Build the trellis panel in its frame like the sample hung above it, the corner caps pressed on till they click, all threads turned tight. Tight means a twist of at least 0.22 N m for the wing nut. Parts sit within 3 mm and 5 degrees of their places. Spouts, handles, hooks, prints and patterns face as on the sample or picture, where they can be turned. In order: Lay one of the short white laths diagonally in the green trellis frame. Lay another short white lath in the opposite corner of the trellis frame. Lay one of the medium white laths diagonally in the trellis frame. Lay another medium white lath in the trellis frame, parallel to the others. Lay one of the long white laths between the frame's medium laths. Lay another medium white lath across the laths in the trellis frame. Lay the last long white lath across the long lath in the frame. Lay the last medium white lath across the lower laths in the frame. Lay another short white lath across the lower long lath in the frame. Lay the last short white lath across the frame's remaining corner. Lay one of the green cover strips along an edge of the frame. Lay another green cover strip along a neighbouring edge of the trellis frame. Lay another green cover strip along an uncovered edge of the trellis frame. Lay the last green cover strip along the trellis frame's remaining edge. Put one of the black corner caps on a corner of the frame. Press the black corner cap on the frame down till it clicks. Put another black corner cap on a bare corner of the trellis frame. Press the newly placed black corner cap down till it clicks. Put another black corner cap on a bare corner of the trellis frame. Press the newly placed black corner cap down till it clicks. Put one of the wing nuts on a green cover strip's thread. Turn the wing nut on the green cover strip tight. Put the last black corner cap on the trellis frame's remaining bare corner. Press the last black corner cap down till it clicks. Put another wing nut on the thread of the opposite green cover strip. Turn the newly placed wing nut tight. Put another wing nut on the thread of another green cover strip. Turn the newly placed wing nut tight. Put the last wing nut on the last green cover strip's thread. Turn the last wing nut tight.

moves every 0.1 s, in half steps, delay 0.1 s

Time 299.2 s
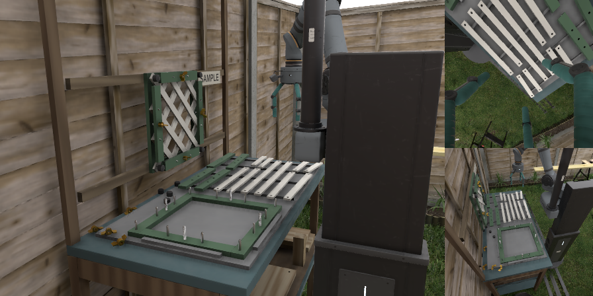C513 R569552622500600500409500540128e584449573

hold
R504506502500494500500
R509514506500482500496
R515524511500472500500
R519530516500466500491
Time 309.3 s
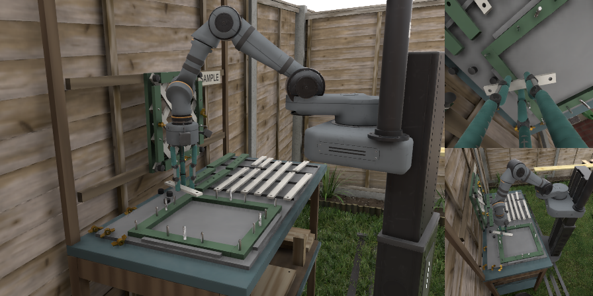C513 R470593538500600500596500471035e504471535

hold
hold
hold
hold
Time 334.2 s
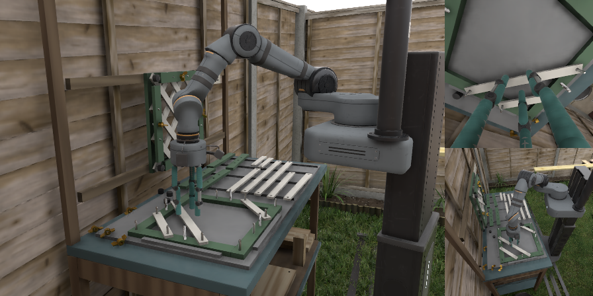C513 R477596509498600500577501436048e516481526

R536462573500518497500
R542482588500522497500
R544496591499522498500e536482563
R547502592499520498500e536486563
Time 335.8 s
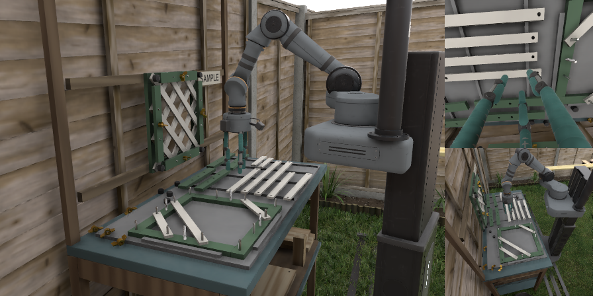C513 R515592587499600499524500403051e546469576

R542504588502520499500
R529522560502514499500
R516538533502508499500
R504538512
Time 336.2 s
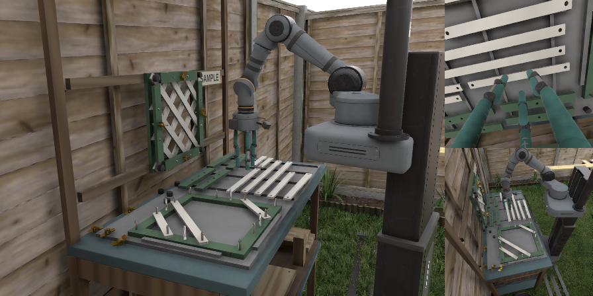C513 R523595603500600500512500401051e552471587

R500530503
R499516498
hold
R500500500
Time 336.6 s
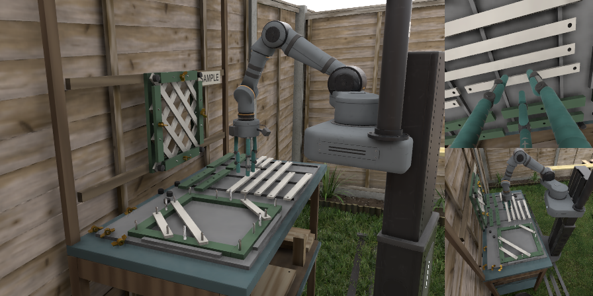C513 R523600604500600500511500401051e549475589

hold
hold
R500508500
R499516498
R499524498
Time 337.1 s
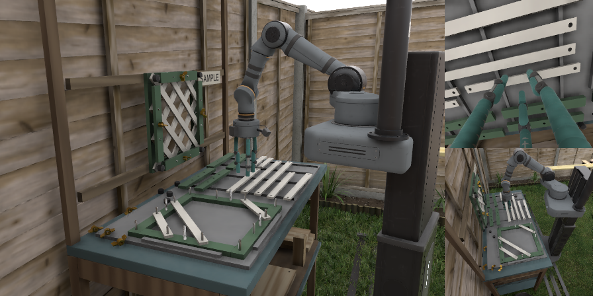C513 R523601604500600500511500401051e549476590

R500530500
R500526500
R500518500
R500508500
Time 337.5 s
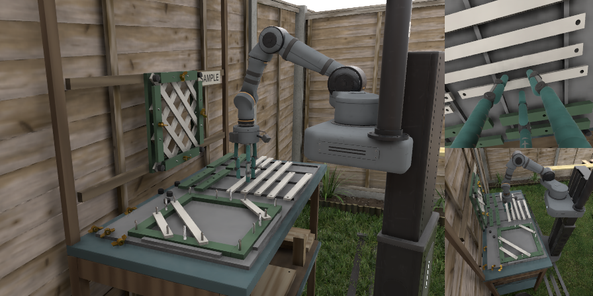C513 R523607604500600500511500401051e547480591

hold
hold
R500500500500500500460
R500502500500500500460
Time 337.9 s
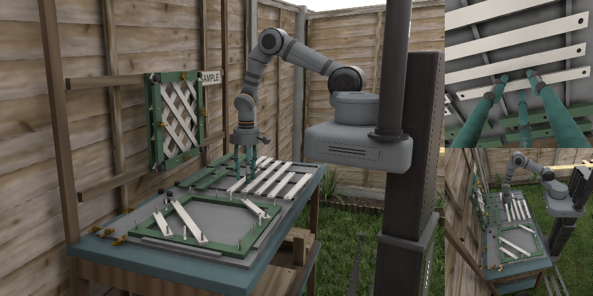C513 R523608604500600500511500401051e546481591

R500500500500500500460
R500500500500500500460
R500500500500500500490
R500500500500500500490
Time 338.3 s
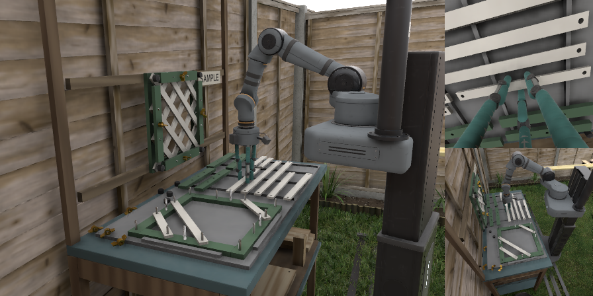C513 R523608604500600500511500401036e546481591

R500500500500500500490
hold
hold
hold
R500486500
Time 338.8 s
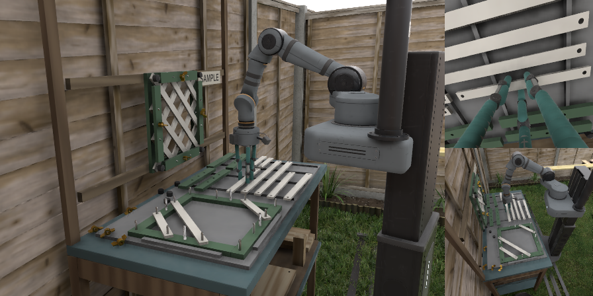C513 R523608604500600500511500401035e546481591

R500468500e520478490
R500444497
R500426490498498501500
R494426465497490500500
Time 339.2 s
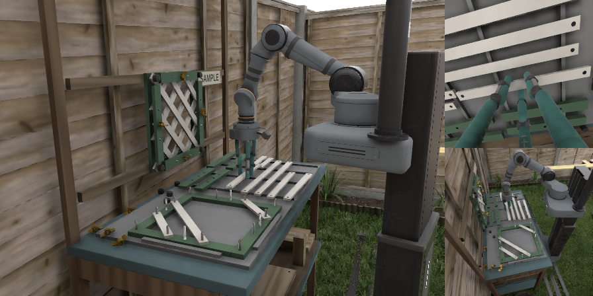C513 R523601604500600501511501401035e550476589

R489438437499482498500
R485464412502476499500
R484488396500474500500
R482498390499472498500
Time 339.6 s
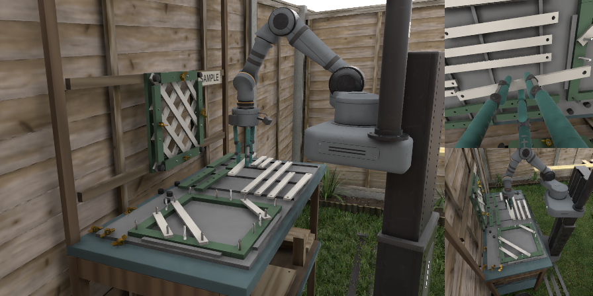C513 R521588591499600501523501403035e553465579

R483500391499470498500
R482502390497470500500
R484502390497470500500
R482500390498470501500
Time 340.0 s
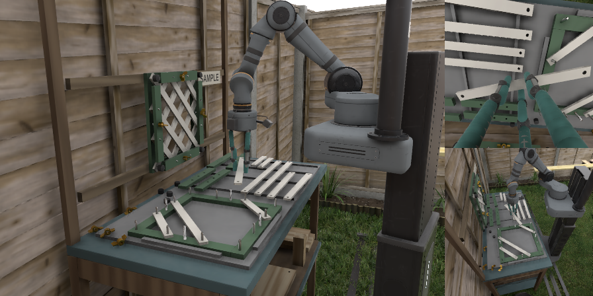C513 R517588567500600501544501410035e548463564

R482500390500470500500
R483500391499472498500e483504433
R483500391497472500500e486510436
R483500391497470500500
